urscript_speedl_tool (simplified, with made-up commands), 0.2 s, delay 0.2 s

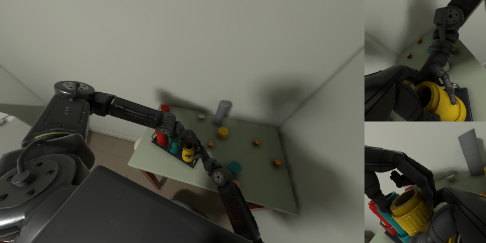R 35 584 276, -89 34 29, 31 0 95, 51, tips 13 5 104, 20 69 105, 5 70 105, -8 36 47, -18 35 43. L 33 545 273, -2 100 0, -100 -2 -4, 52, tips 11 -7 105, 20 -72 105, 5 -72 105, -8 -34 52, -17 -33 47. Base. Head 23 52. Camera 675, 0 78 62, 100 0 0

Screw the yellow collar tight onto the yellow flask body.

right: speedl(in_tool([0.000, 0.000, 0.000, 0.00, 0.00, 0.00]), a=5)
right: rq_move(139)
right: set_thumb([0.000, 0.000, 0.000])
right: set_index([0.000, 0.000, 0.000])
right: set_middle([0.000, 0.000, 0.000])
right: set_ring([0.000, 0.000, 0.000])
right: set_little([0.000, 0.000, 0.000])
left: speedl(in_tool([0.000, -0.006, -0.003, 0.01, 0.01, 1.75]), a=5)
left: rq_move(137)
left: set_thumb([0.000, 0.000, 0.000])
left: set_index([0.000, 0.000, 0.000])
left: set_middle([0.000, 0.000, 0.000])
left: set_ring([0.000, 0.001, -0.009])
left: set_little([-0.001, 0.000, -0.009])
set_base([0.000, 0.000, 0.00])
set_head([0.00, 0.00])
